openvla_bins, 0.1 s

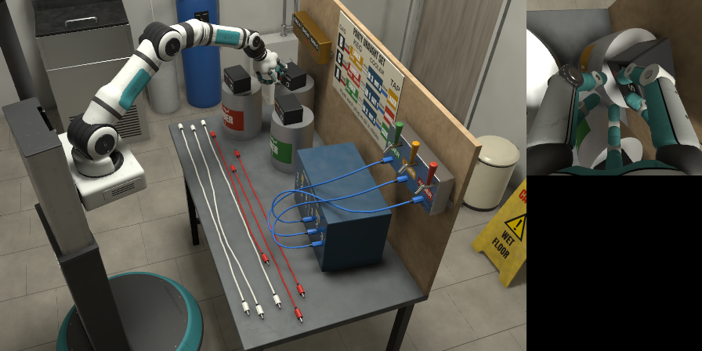R 51 -398 2164, 42 37 83, 72 43 -55, 38, tips 0 -29 147, 24 -15 146, 16 18 145, -17 23 147, -28 -9 146. Base. Camera 1452, 0 -74 -68

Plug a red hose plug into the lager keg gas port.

129 130 126 128 124 125 76 128 128 128 128 128 128 128 129 129 128 128 128 128 128 128 128 128 128
